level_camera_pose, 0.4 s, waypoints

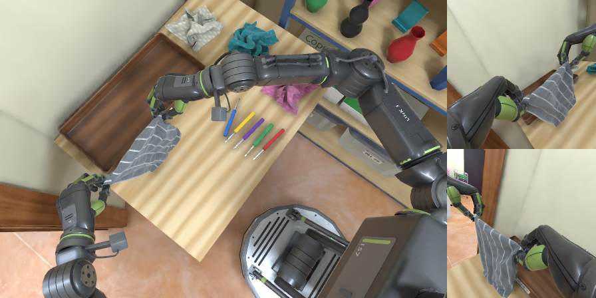R -140 681 257, -40 87 -28, -91 -34 24, 0, tips 16 43 122, 21 56 125, 4 54 124, -12 51 122, -28 53 109. L -260 683 91, 15 88 46, 49 33 -80, 0, tips 16 -44 122, 21 -57 125, 4 -54 124, -12 -52 122, -27 -54 109. Base. Camera 933, 1 97 25, 100 -1 0
R465670314460587472409466524000t500500500i500500500m500500500r500500500l500500500 L435671273515588546549533420000t500500500i500500500m500500500r500500500l500500500 B500500500

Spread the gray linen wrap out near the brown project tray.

R471681310461587472409467526000t501508497i499493498m500499500l500501500 L441682268515588545552532421000t501492497i499506497m500501499r500499500
